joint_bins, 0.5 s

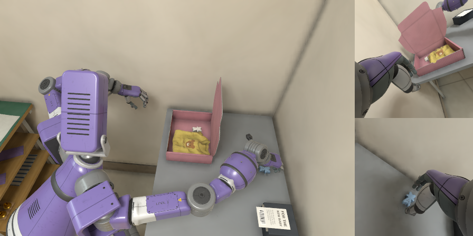R joints 128 32 -85 44 65 -62 51, 780 -321 46, 8 11 -99, 85 -52 1, 61, tips 15 9 125, 21 85 125, 4 85 125, -13 86 122. L joints 129 91 -64 139 89 -59 27, 442 227 163, 25 -12 -96, -85 44 -28, 29, tips 15 -25 124, 21 -69 126, 4 -69 125, -13 -70 122. Torso joints 242. Base. Camera 119 -565 1002, 38 55 -74, 83 -56 1

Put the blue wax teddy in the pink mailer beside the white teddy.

126 121 128 116 126 131 129 163 128 128 128 128 128 128 128 128 128 128 128 128 128 128 128 128 128 128 128 79 128 128 128 128 128 128 128 128 128 128 128 128 128 128 128 128
